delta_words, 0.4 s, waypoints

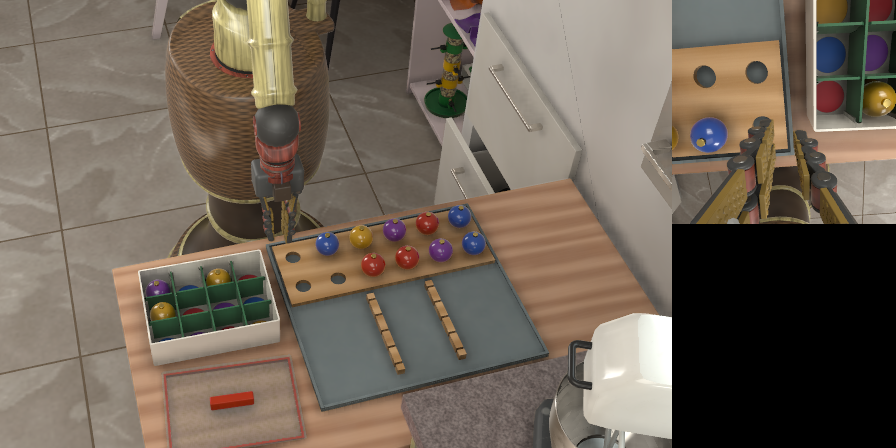R -74 1434 1324, 0 100 0, -97 0 -25, 19. Base. Camera 1557, 2 73 68, 100 -3 0

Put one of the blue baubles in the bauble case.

R right 92 down 10 away 47 tipaway 0 B500500500
